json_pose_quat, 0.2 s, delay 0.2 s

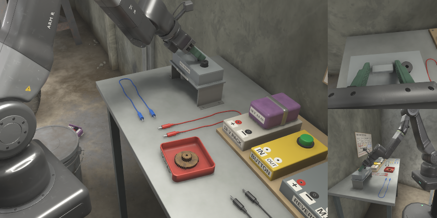R 688 14 133, 68 -24 -69, -34 -94 0, 55. Base. Camera -48 -582 593, 57 57 -59, 71 -70 1
{"arm": {"position": [0.688, 0.014, 0.133], "rotation": [0.066, 0.907, -0.158, 0.385], "gripper": 0.055}, "base": [0.000, 0.000, 0.000]}

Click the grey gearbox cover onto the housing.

{"arm": {"position": [0.688, 0.014, 0.140], "rotation": [0.066, 0.908, -0.158, 0.383], "gripper": 0.057}}
